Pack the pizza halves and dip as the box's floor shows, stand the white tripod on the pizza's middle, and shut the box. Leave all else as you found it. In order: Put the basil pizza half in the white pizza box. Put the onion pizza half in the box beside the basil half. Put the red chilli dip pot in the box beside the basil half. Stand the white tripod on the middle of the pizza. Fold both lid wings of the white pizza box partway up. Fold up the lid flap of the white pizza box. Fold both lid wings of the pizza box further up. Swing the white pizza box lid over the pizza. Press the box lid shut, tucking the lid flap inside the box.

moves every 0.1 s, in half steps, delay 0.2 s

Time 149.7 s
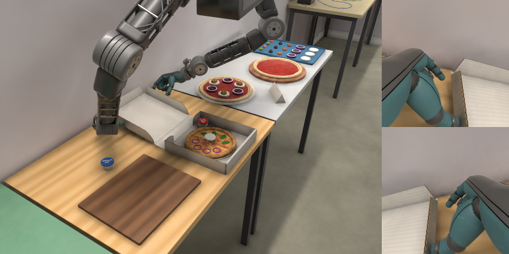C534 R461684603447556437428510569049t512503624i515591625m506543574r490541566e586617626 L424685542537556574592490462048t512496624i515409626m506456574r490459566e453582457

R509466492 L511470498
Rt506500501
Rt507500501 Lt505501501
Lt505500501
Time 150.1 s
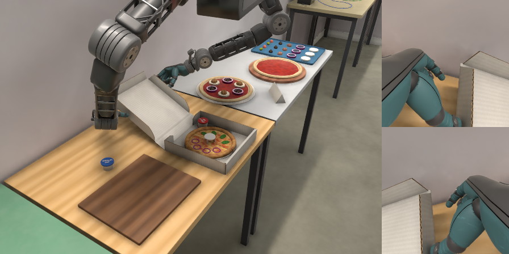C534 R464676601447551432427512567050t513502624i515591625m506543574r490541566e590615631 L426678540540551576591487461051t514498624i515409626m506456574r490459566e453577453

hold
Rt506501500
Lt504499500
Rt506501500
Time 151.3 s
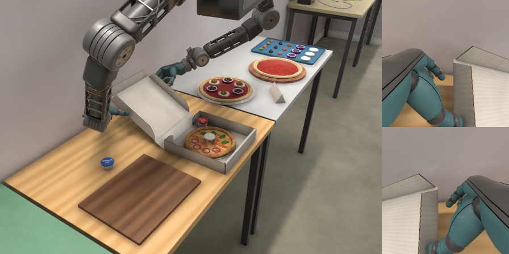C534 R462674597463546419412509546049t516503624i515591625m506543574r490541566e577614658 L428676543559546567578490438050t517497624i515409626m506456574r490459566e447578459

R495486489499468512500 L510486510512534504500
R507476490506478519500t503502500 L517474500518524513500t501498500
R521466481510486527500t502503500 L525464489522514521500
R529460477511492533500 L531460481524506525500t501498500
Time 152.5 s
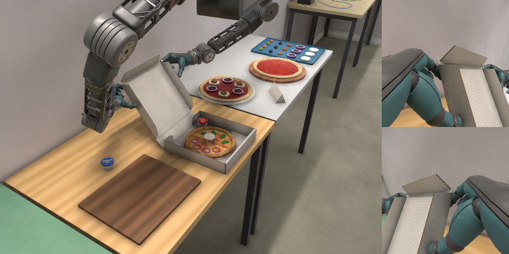C534 R475654587461543419414452516049t515502624i515591625m506543574r490541566e585609662 L443656536558544569549549428049t515497624i515409626m506456574r490459566e452572452

R557464460509498539500e547490455 L562464466531502522500t501499501
R556470457509496539500 L562472466532504524500t501499501
R556476457509494539500t501503500 L563480464531506522500
R558480458507492538500t501504500 L563484464531508522500
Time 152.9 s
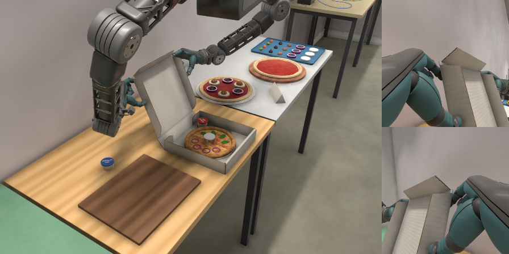C534 R485646579451538421429430510051t515501624i515590625m506543574r490541566e594606654 L454648529552538577538570440050t515497624i515409626m506456574r490459566e456569448

R553484462507492535500 L558488468527508520500
R544488468506494526500 L548490475523508517500
R528492476503496520500t501505501 L533494485515506511500
R512494487 L518498496509504504500
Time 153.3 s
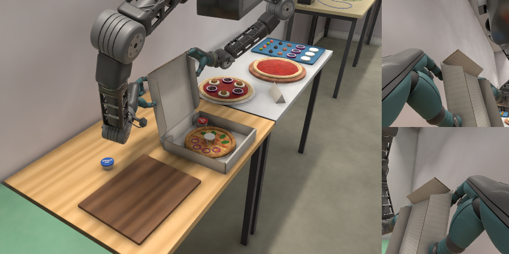C534 R496643572448531421446416502051t515501624i515591625m506543574r490541566e598605652 L465644522551531580524584452049t515497625i515409626m506456574r490459566e457569447

Rt502506501
Ri501501500
Rt502507501i501501500
R499500494499500502500t502508501 L505502504t501498500
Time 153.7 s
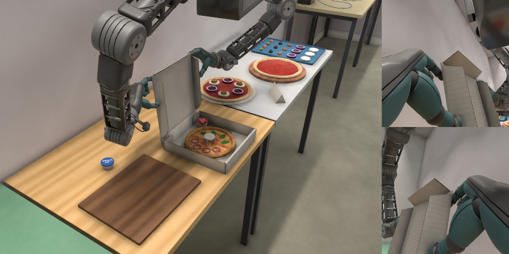C534 R498642571448530420449414501051t515500624i515590625m506543574r490541566e598605651 L467644521551530580521587455050t515498624i515409626m506456574r490459566e457570447

R508500489501496508500 L515504496505504504500
R521500481503492517500t502508501 L528504488511508508500
R533502472505488524500t502508501 L543506479518512516500
R543504465508484530500 L552508473523516519500
R547506463508482533500t501508500 L558510471526518522500
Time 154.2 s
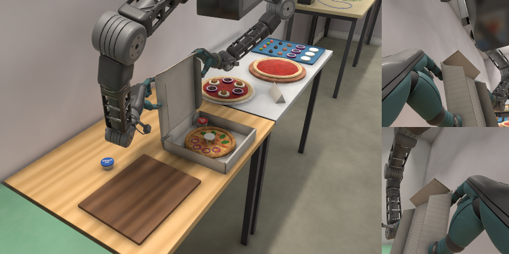C534 R502642568449528419457410495050t515502624i515591625m506543574r490541566e597605652 L471644519553528580513590459049t515496624i515409626m506456574r490459566e458570447

R548506461508480533500 L560510469526518522500
R548512461511480533500 L560514472525520523500t501501500
R547516460514480532500 L559520474521520525500t501501500
R547520460515480531500i500499500 L558524475520522527500t501502500e495518511
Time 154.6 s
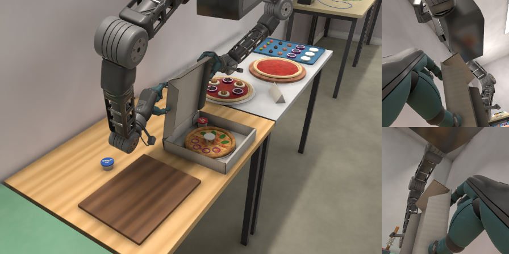C534 R511643563454525415475404485050t516503624i515592625m506543574r490541566e595606653 L480645512557525578497596472048t515495624i515409626m506456574r490459566e458573448

R544524460515480531500t499506501 L556526474518522526500i500501500
R544526460516480532500t498506501 L553530475519522529500
R543530462518480530500t497506501 L552534476519520529500t499499500
R542534464519480529500 L549538477518520530500
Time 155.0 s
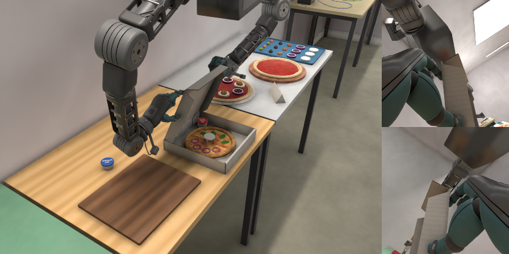C534 R522648555461527412500405470048t518504624i515591625m506543574r490541566e592608655 L492649505563527573473595488051t517499624i515409625m506456574r490459566e458575449

R538536466519480529500t497506500 L548540478516520529500
R536540467520482530500 L545542479515518531500
R535542466520484530500e487512488 L544544480515518531500t499497501
R534546468523484529500e489510487 L543548482515516533500t499496501
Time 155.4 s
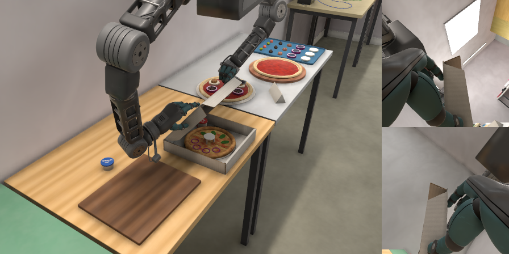C534 R530654550466533412519411459049t517503625i515591625m506543574r490541566e590609655 L500656501565532569455589501052t517499624i515409626m506456574r490459566e459576449

R531548471524486528500t497506500 L539552484514514535500
R527550473524488528500 L535556483513512537500t498496501
R526552475524492528500 L533556485514510535500t498493501i500505501m500500499r500500499
R524552478525496531500 L529558487514504535500t498489500i500510500m500500497r500500497
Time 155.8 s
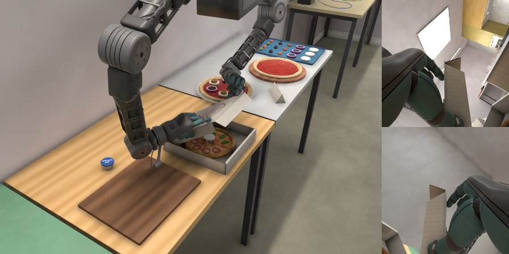C534 R538665544466542416541426446049t517503624i515591625m506543574r490541566e588611654 L508666496562542567434574515052t517500624i515409626m506456574r490459566e460577449

R521554481523500529500 L525556489515500533500t499483500i501514500
R517546483519502524500t496505500 L521550491512498528500t499479500i502517500m500500497r500500497
R511536485515502521500t496505501 L516540495511500523500t498485500i501512500m500500497r500500497
R504520491 L510526500507500515500t497492500i501506500m500500497
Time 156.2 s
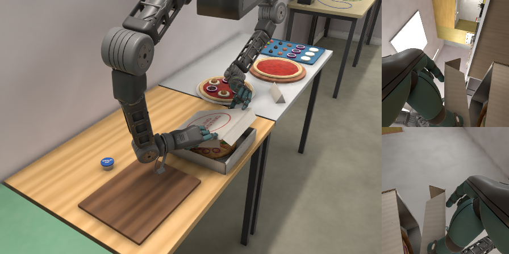C534 R542676542458549423553444436049t518503624i515591625m506543574r490541566e589611651 L513677493552548571420556521043t519494625i514414626m506456571r490459563e462579449

R499508494504500505500 Lt496497500i501502500m500500497r500499497
Lt496499500i501499500m500500497r500499497
Rt495506500 L499504504t496500500i501499500m500500497
Lt496501500i501498500m500500499r500500501
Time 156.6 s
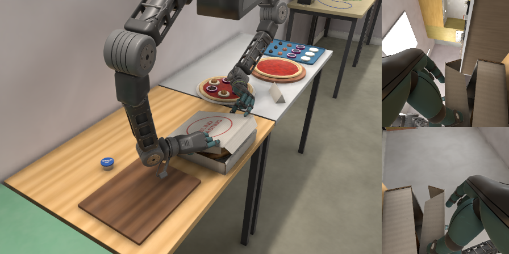C534 R543679541455550426555450433050t518502625i515591625m506543574r490541566e590611650 L514679492548549573416550522041t519492625i515415626m506456567r490458559e463579449

R498498496502502501500t495507500 L500504503498498503500t496503500i501497500m500500502r500501502
R502500497507508500500 L500502500495492506500m500500504r500501503
R507500498511514498500 L501500496493486510500i500498500m500500504r500501503
R508500499514518498500 L502500494492482511500t496502499i500498500m500500503r500500503
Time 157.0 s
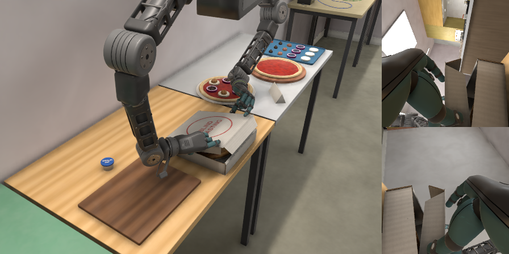C534 R543679541454551428553451431049t518503625i515591625m506543574r490541566e591610651 L514679492546551573415549519044t519494625i515413626m506456568r490459560e463578448

R508500499514518498500t495506499 L502500494491482513500m500500502
R508500499514518498500 L500498493491482513500t498500500
R506502502511514498500i499500500 L499486494491486508500t499502500i500497500m500500504r500501503
R503502502506508499500t501496500 L497462500495494504500
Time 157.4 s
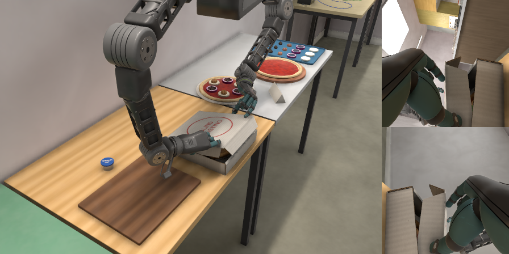C534 R545679541447558439543457421044t513508624i515590625m506543574r490541566e597606650 L513679491533558575410543506047t515495624i515411626m506456571r490459563e464573445

Rt502495500 L488452523496506502500
Rt502495500 L471466560492522504500
Ri501500500 L456488594489534505500
L448504608488538503500
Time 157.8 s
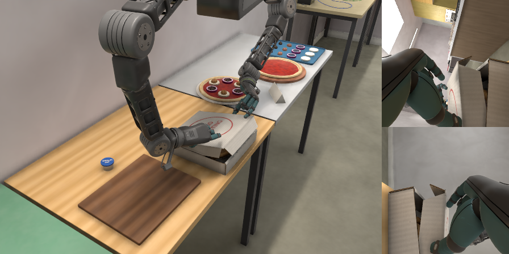C534 R545679541445560442540458418047t515504624i514591625m506543574r490541566e598605650 L511672495533562571409541507049t515497625i515409626m506456575r490460566e462565443

L448508608486538502500
L451510608485538504500
R500500500 L451510611486540505500
Ri501499501 L451512611486538505500e450580585
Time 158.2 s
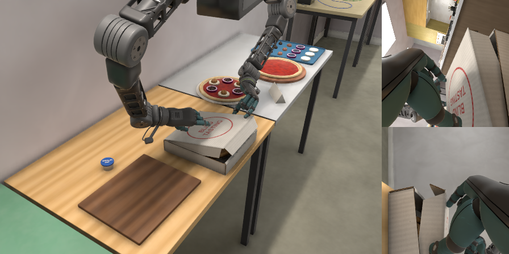C534 R545679542445560442540459418049t515503624i515591625m506543574r490541566e598605650 L503673513547568557412540525049t515497625i515409626m506456575r490460566e458572448

L454518603488536503500
L461532590488532503500
Ri500499500 L478548563490524503500
L496560529494512501500
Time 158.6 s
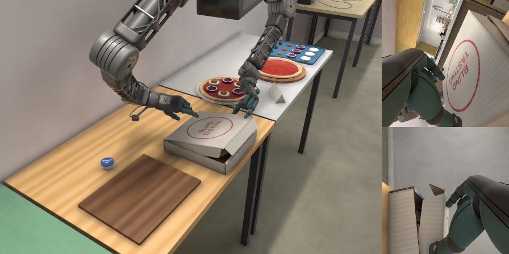C534 R545679542445560442540459418049t515503624i515591626m506543574r490541566e598605650 L493678536558574535421541545049t515497625i515409626m506456575r490460566e448591468

R500490497 L510556500497504500500
R500466497 L521536485
R499446492503496502500 L519516487
R497444480507486508500 L513504492502500501500
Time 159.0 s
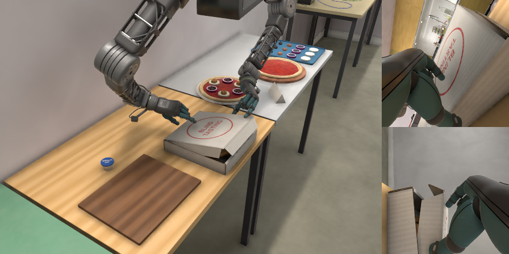C534 R545676541445560442540459418048t515503624i515590626m506543574r490541566e598604651 L494688538559575529423542549049t515497625i515409626m506456575r490460566e448599477

R493458465509478514500i500501500e468520514
R493480455510472517500 L500500497i501500500
R495496449513468517500
R492504450514468518500
